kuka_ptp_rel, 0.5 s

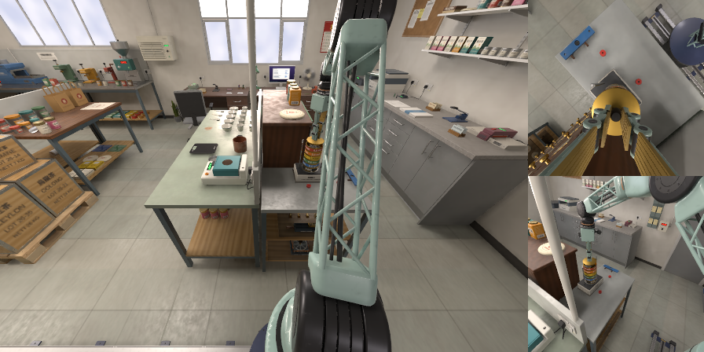R joints 52 44 72 0 64 -53, 598 -734 318, 0 0 -100, -1 100 0, 21. Torso joints 224. Base. Camera 45 155 805, 59 -50 -63, -65 -76 0

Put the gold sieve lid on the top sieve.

PTP_REL {A1 0.02, A2 0.52, A3 1.12, A4 0.00, A5 -1.66, A6 -0.02}
GRIP(0.0)
